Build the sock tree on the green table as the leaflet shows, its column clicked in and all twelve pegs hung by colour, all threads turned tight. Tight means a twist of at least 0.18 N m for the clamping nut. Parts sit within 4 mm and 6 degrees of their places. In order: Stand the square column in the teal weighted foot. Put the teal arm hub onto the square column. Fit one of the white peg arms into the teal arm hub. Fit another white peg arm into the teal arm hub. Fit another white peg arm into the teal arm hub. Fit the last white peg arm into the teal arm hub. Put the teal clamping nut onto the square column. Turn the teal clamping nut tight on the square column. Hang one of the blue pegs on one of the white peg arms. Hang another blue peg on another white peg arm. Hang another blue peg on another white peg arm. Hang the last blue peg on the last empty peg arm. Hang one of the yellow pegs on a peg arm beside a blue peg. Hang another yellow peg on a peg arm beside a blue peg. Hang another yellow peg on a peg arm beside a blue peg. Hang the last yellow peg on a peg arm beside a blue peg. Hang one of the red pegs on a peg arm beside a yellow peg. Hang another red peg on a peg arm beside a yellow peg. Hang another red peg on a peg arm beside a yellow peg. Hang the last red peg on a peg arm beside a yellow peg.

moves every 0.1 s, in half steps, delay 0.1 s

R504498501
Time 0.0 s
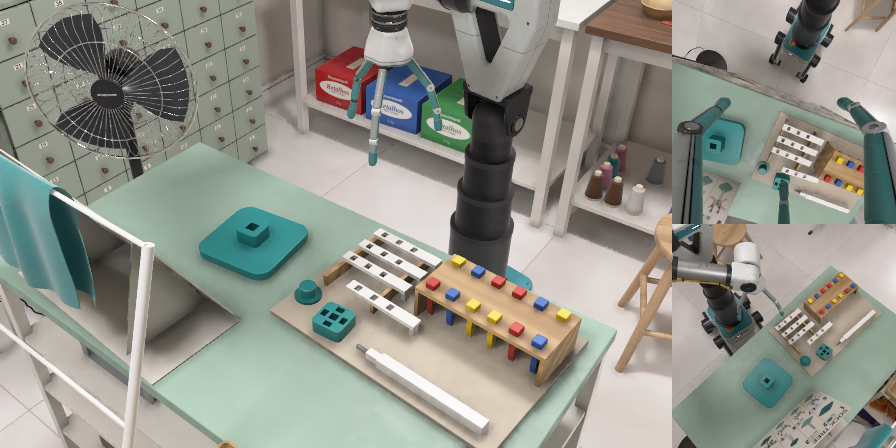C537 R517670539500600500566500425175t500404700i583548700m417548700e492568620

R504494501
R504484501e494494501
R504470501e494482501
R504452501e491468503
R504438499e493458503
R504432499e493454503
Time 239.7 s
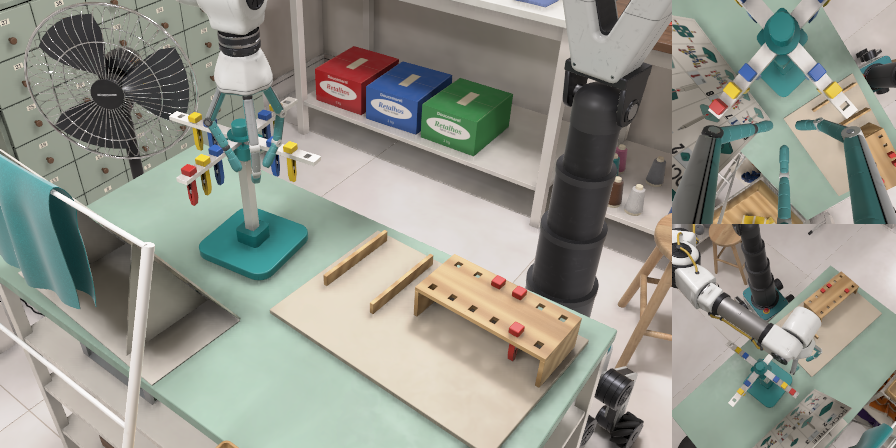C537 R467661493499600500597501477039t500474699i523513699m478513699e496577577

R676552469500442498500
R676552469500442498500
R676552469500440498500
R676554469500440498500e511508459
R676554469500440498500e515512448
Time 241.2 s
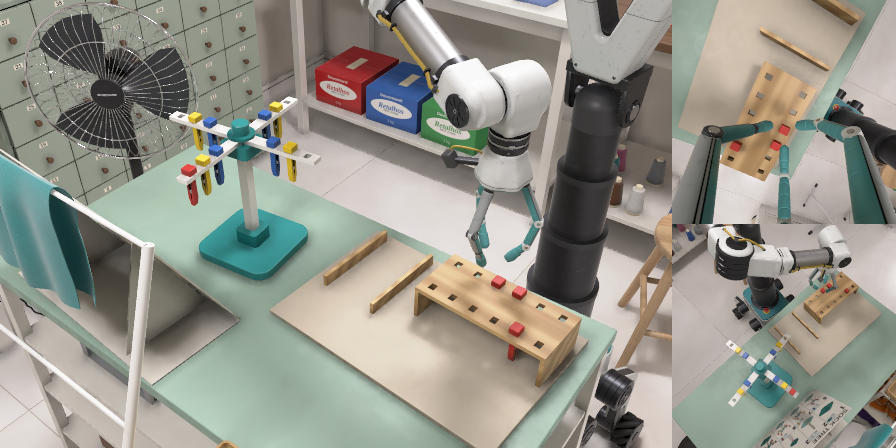C537 R559694476500600501569499572039t500474699i523513699m478513699e512588543

R516532499
hold
hold
hold
hold
R500524500t500505500i497498500m504497500
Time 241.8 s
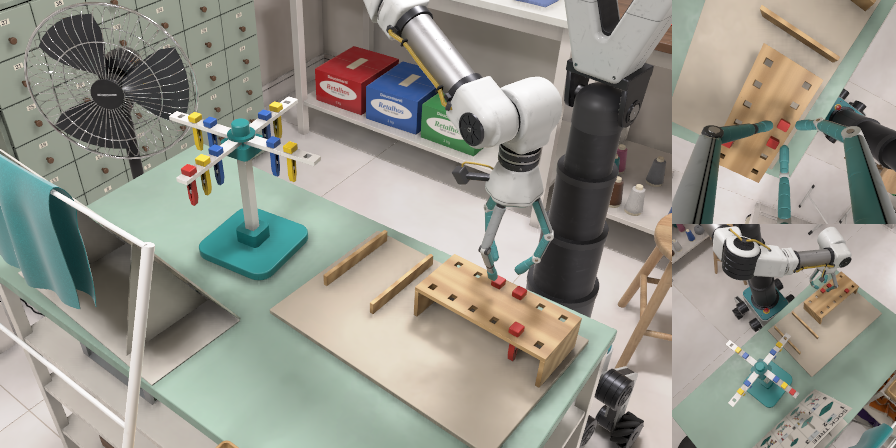C537 R561698476500600500568500573039t500474699i523513699m478513699e512590541

R498544500
R498550498t500505500i496498500
R498538498t500505500i497498500m504498500
Rt500505500i497498500m504498500
Rt500505500i497498500m504498500
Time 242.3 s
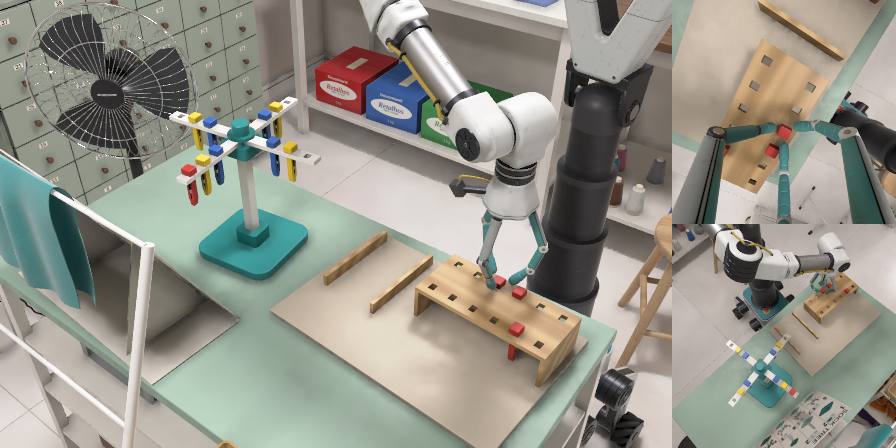C537 R560705475500600500568500573027t500482699i518511699m483510699e513594541

Rt500505500i497498500m504498500
Rt500505500i497498500m504498500
Rt500505500i497498500m504498500
Rt500499500i496498500m499500500
Rt500503499i497498499m504497499
R504494501t500508497i491495497m510494496
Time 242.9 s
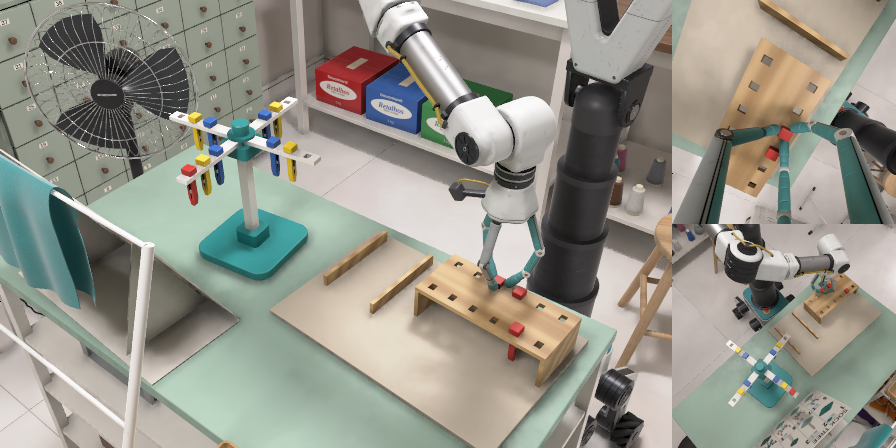C537 R560706476500600500568500573019t500486700i515508700m486508700e513594541

R504470501t500510496i491495496m513493495
R504438501
R504398501t500508497i490495496m511494496
R504368501t500507498
R500348500
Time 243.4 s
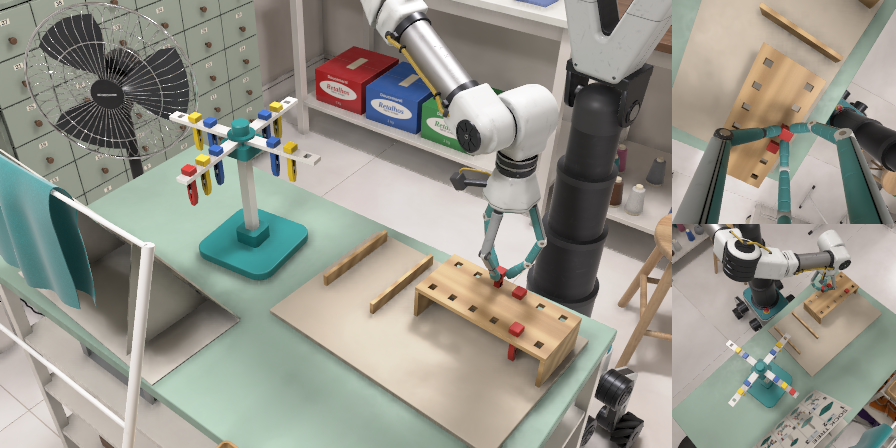C537 R560696476500600500568500573015t500489698i514508699m488508699e512588543

R495338503502498500500
R478334512
R455338527502496500500e479414567
R419360545t500508498i488493496m512493496
R388386560500496500500t500510497i487493495m514492494
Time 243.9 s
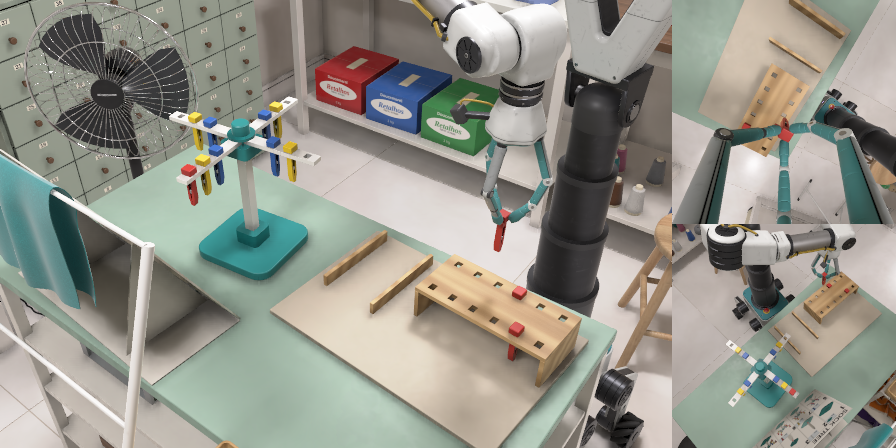C537 R556666478500600500567500574015t500489699i514508699m487508699e508571553

R364418574500496500500
R351440580502494500500t500507497i489494496m512493495
R344454583502494500500t500507498i490495496m511494496
R344460583502494500500
R344462585502494500500t500507498
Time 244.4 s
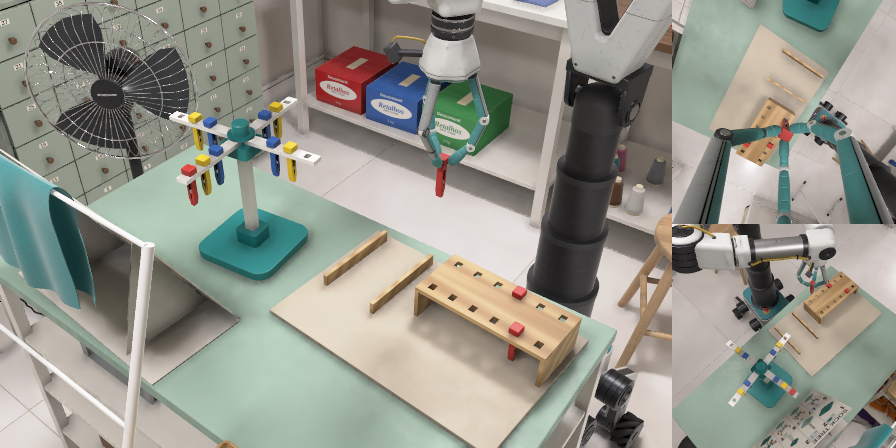C537 R529651492500600500565500576015t500489699i514508699m488507699e498569578

R342462585502494500500e476508618
R342462585502494502500e483506611
R342462585500494502500e489506602
R344464585500494502500e493510590
R342464585500494500500e495512578
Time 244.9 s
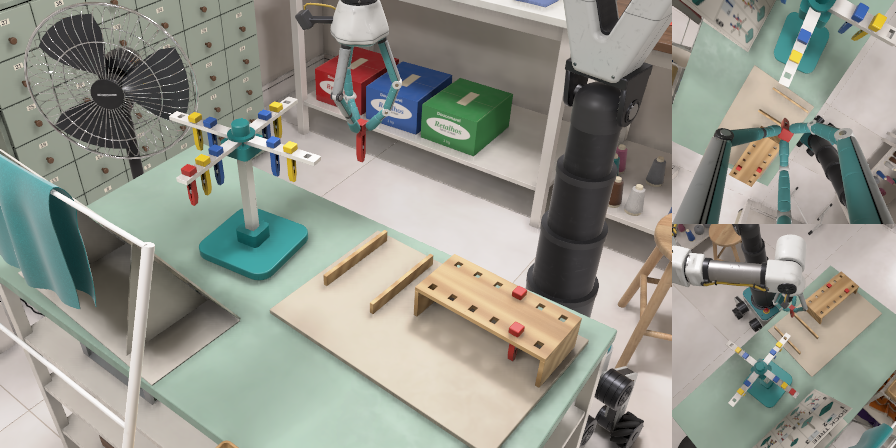C537 R497645508500600500562500579015t500489699i514508699m488507699e495570599

R342464585502494500500e497514564
R342462585502494502500e499510553
R344462585502494502500e501508543
R344462585502494502500e501504529
R342462585500494502500
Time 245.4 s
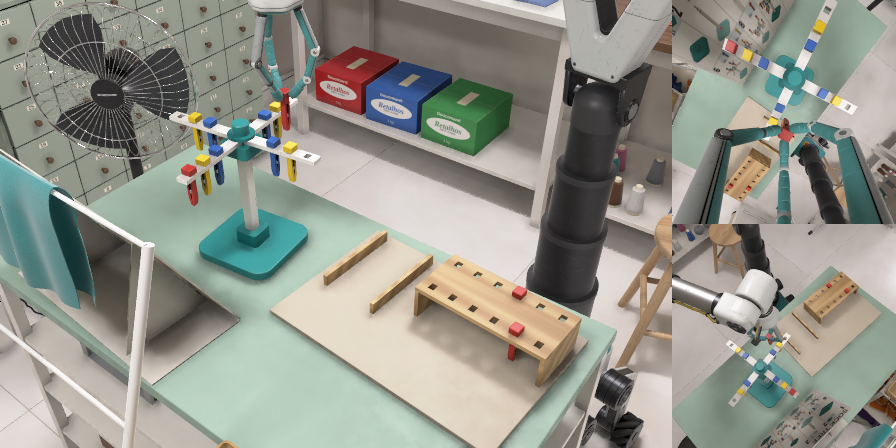C537 R466638524501600500559500581015t500489699i514508699m488507699e495572609

R342462585500494502500t500508497i488494496m512494495
R342464585500494502500t500509497i486493495m514493495
R346472584502494502500t500511496i485492494m516492494
R363506576502494502500t500510497
R386544562
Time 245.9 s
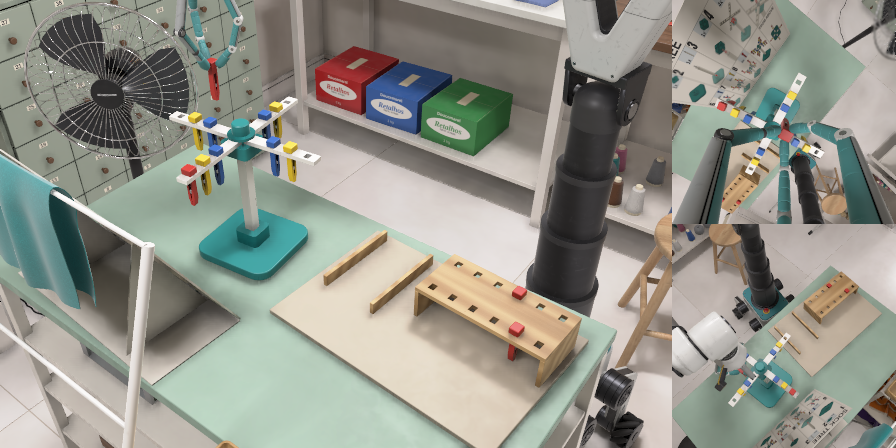C537 R435632541501600500555500583015t500489698i514508698m488508699e494573605

R426566542
R460568524
R486550510t500508498i487494496m513492495
R499530504t500506498i489496497m511494496
hold
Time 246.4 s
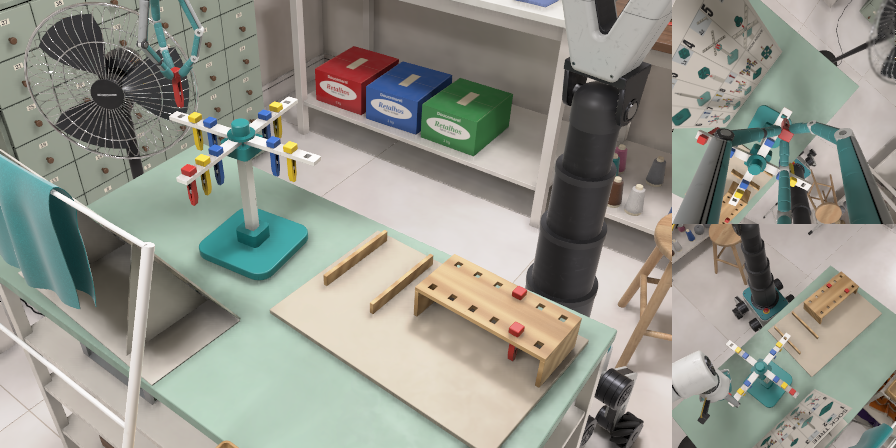C537 R422643548501600500554499584015t500489699i514508699m488507699e493578603

R504502499500500502500
hold
hold
R506498501
hold
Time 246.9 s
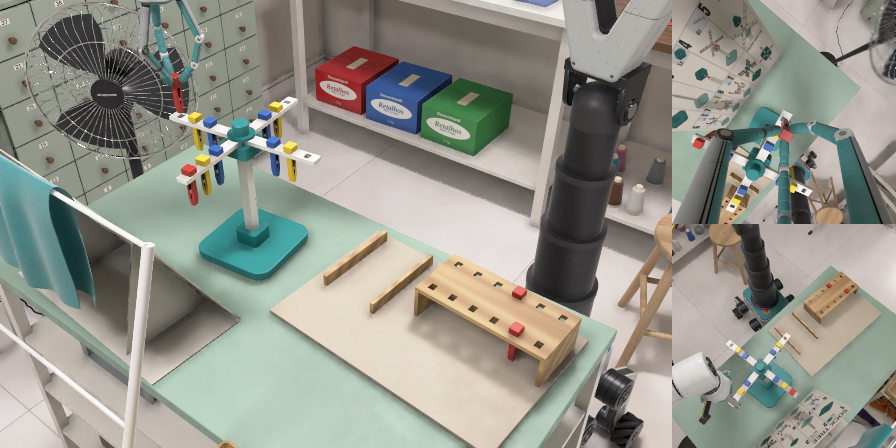C537 R422644547500600500554500584015t500489699i514508699m488508699e493579603

hold
R504498499
R505502497
R505512495
R507520497
hold
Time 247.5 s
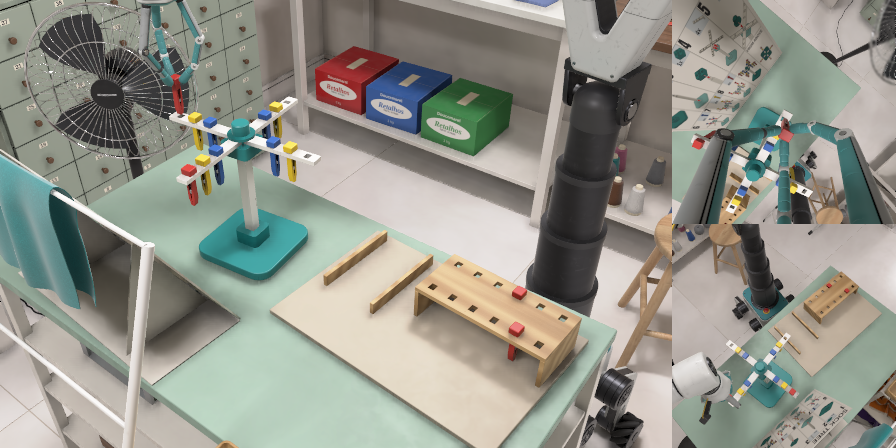C537 R422645547500600500554500584015t500489699i514508699m488508699e493579603

R506510501
hold
hold
hold
R504522499
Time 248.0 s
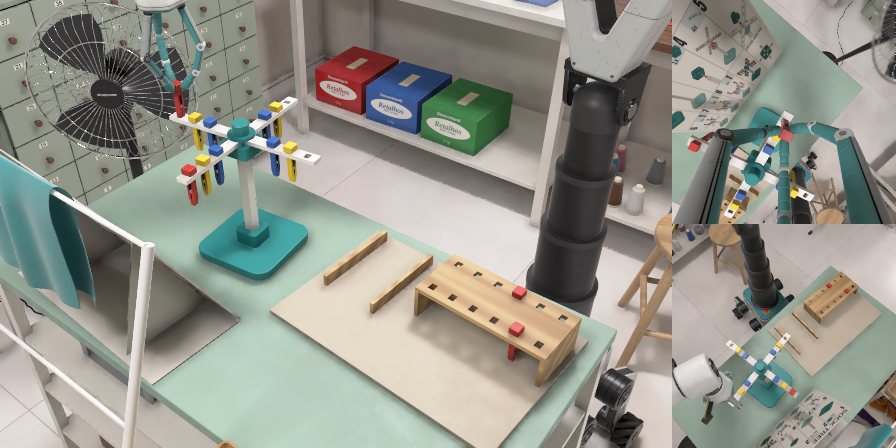C537 R422647547500600500554500584015t500489699i514508699m488508699e493580604

R504548499
R504572499
R502580498
R504560501
R504534501
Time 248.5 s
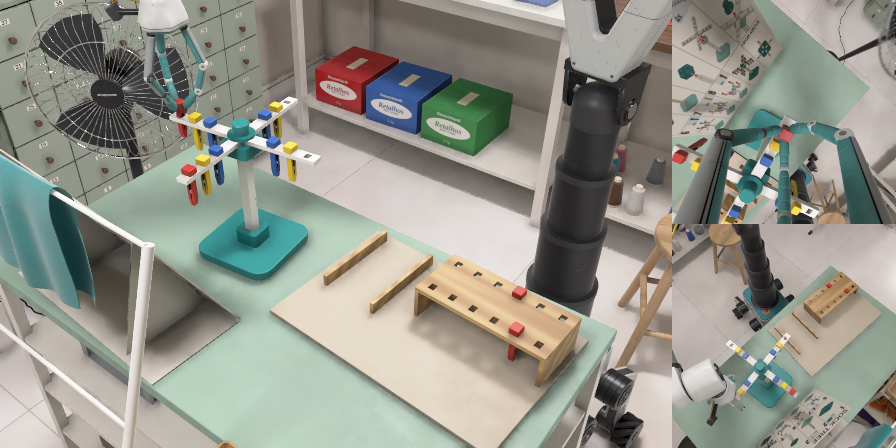C537 R422659547500600500554500584015t500489699i514508699m488508699e492585604

hold
R506502501
hold
hold
Ri488495496m512495496
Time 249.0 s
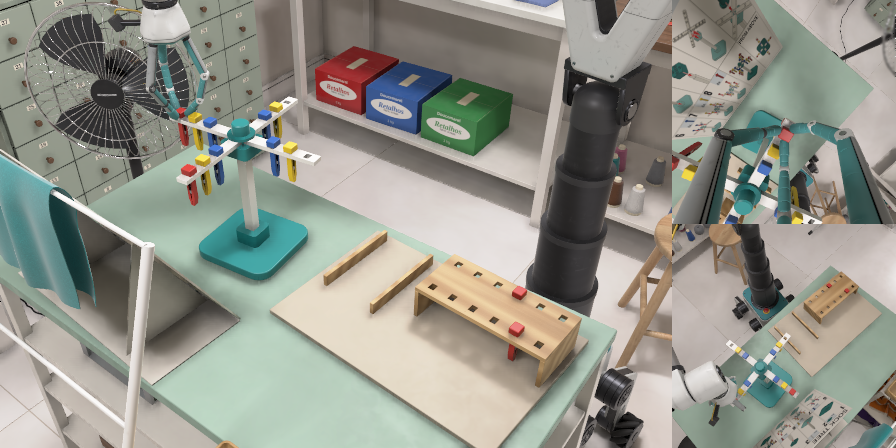C537 R422661547500600500554500584015t500489699i514508699m488508699e492586605

Rt500504499i492497498m508497498
R504494501t500501500i498499500m502499500
Rt500499500i501500500m499500500
Rt500498500i501501500m499500500
R504494499i502501499m499501499
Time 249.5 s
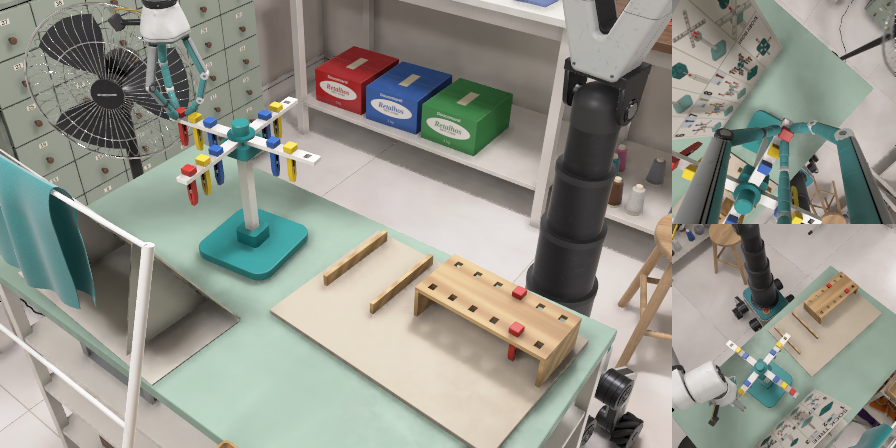C537 R422661547500600500554500584019t500487699i515509699m486508700e492586604

R506492499t500498500i502501500m498501500
R506480499t500491500i506503500m494503500
R506456499t500488500i507504500m493504500
R515426494i505503500m493504500
R538394482m496502500e508450499
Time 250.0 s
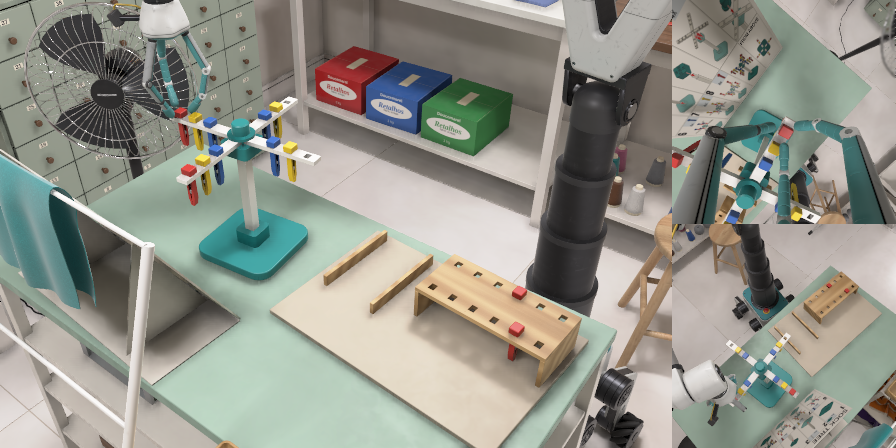C537 R422656547500600500554500584037t500475699i523513699m479512699e492584604

R571386465500502500500
R609414445
R640458430500504500500
R655502421500504498500
R662528416500506498500
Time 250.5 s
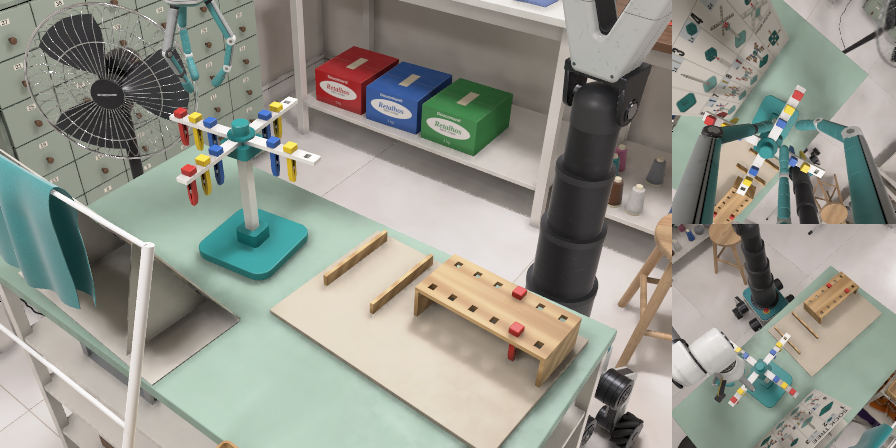C537 R441643537499600500555501583039t500475699i523513699m477513699e494576609

R665540414500506498500e498506498
R667544413500506498500e498504486
R667546414500506498500e498500473
R667546414498506498500
R667548414498506498500
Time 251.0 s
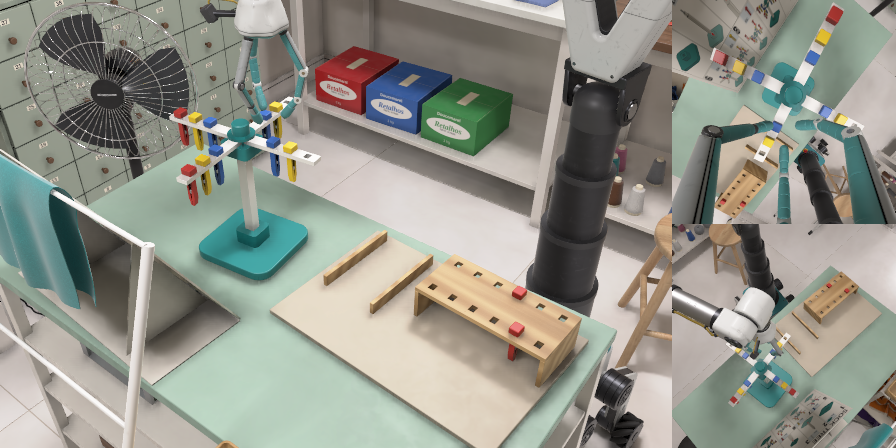C537 R472651520499600500559500581039t500475699i523513699m477513699e494576606

R667548414498506498500
R667548414500506498500
R665548414500506498500e505504412
R665548414500506498500
R665548414498506500500
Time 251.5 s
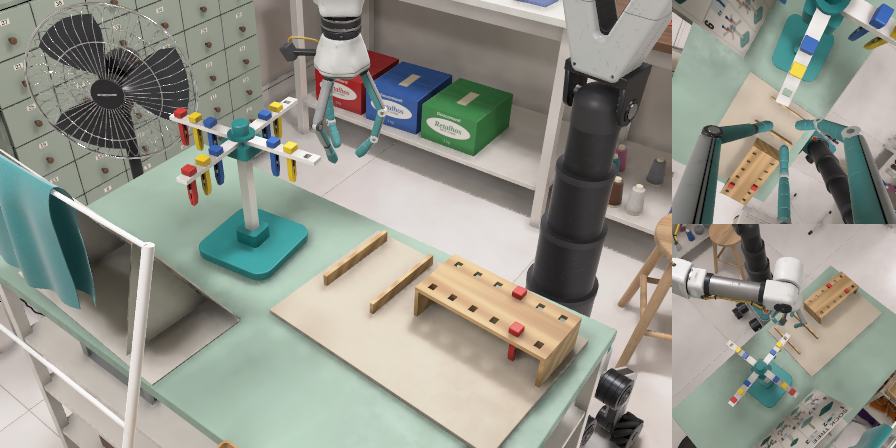C537 R503661503500600501562500579039t500475699i523513699m477513699e494576590

R664546416498506500500
R664546416498506500500
R664548416498506498500e537512374
R665548414500506500500e547516368
R665548414500506500500e557520364
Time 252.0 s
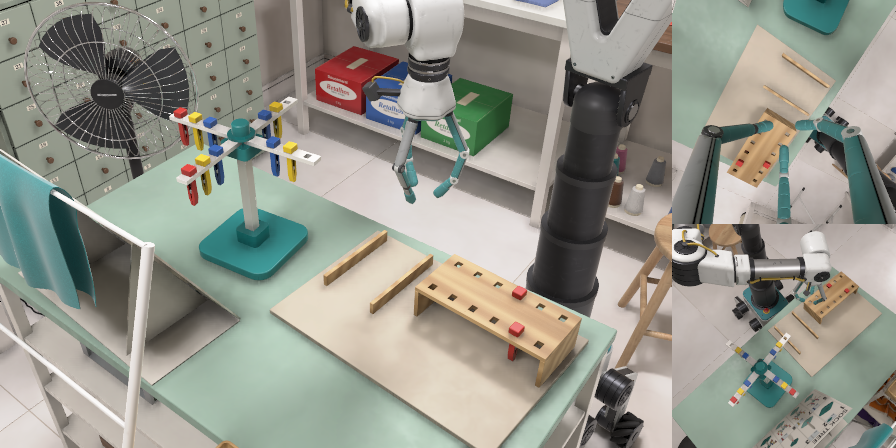C537 R533671487500600500565500576039t500475699i523513699m477513699e500577566

R664550416500506500500e565526365
R660560417e573534370
R646576425498504500500e572542384
R613596442498504500500
R578606460
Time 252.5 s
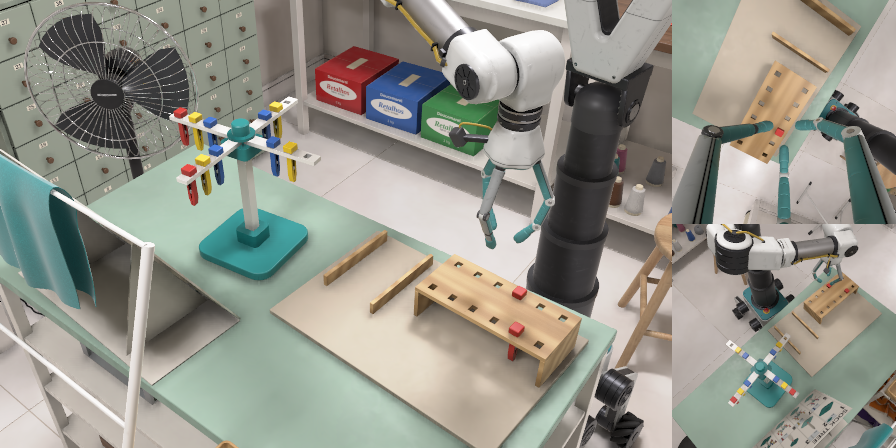C537 R562683471500600501568500574039t500475699i523513699m477513699e514584540

R544600481
R522578491
R508548499
R504522501498500500500
hold
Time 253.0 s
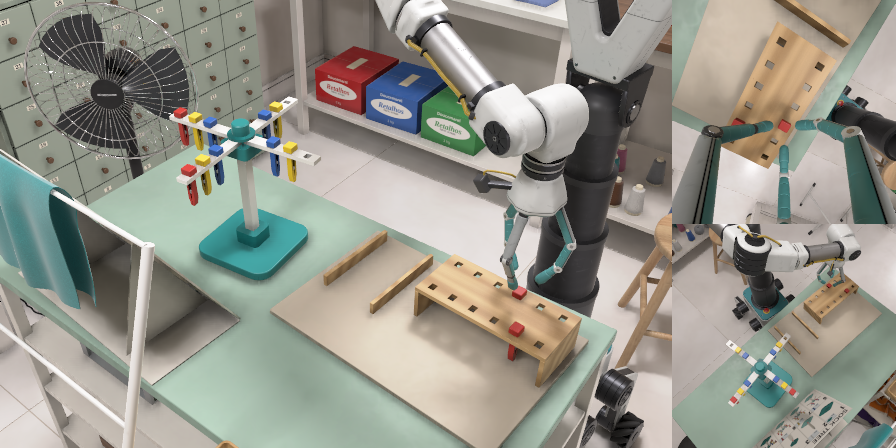C537 R567698469500600500568500573039t500475699i523513699m477513699e518593535

hold
hold
R504524501t500503500i498499500m503498500
R504546499t500504500i497498500m504498500
R504550499m504498500
R502538498t500504500i497498500m504498500
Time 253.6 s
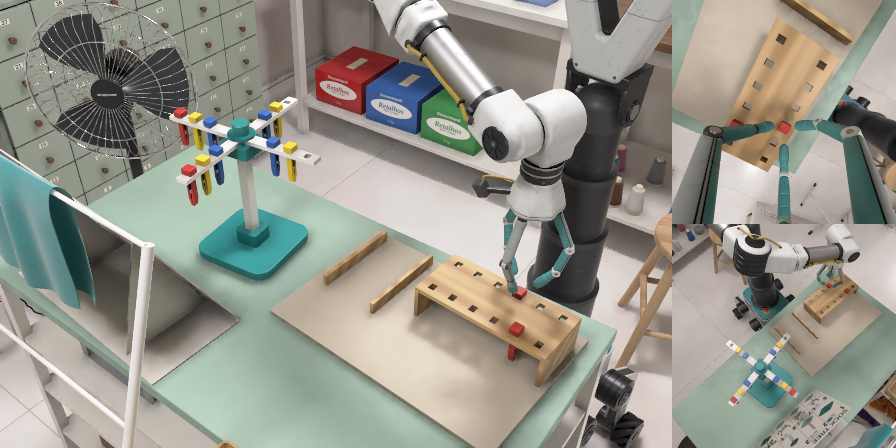C537 R567702469500600500568500573033t500478699i521512699m480511699e518596534

Rt500504500i497498500m504498500
Rt500504500m504498500
Rt500504500i497498500m504498500
Rt500504500i497498500m504497500
Rt500504500m504497500
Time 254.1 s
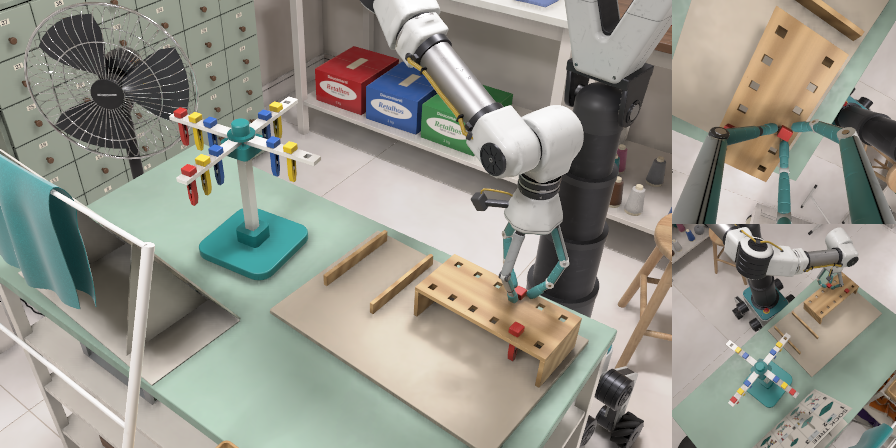C537 R567706469500600500568500573021t500484699i516509699m486508699e519597534

Rt500504500i497498500m504497500
Rt500501500i498500500m502499499
R502494500t500505498i492496498m508496497
R502472500t500509496i486493495m514492494
R502440500t500511496i484491494m516491494
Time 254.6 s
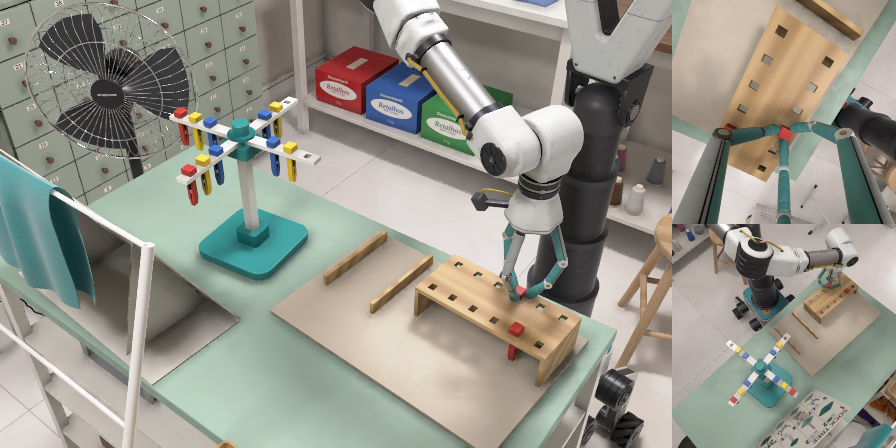C537 R567705469500600500568500573016t500487699i515508699m488507699e518597534

R504402501
R502374500t500509497m515492494
R491358505
R476356512500498500500m515493494
R438374532502496500500
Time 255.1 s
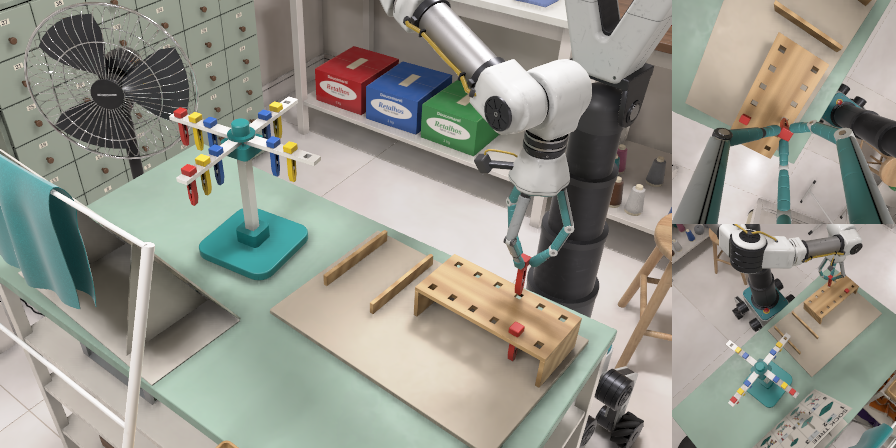C537 R566683469500600500568500573015t500488698i515508699m489506699e516584538

R400396550502494500500
R369416565502492500500e432456612
R356426571500492500500
R352430572500490500500
R352432572500490500500
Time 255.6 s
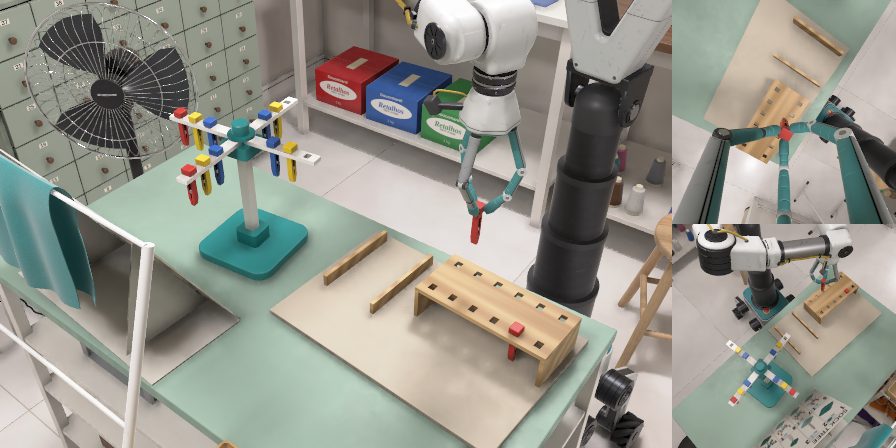C537 R543666480500600499565500576015t500488698i515508699m489506699e504575559

R352432572502490500500
R352432572502490500500
R352432572502490500500
R354432575502490500500t500508497i484493494e478486606
R352432574502490502500
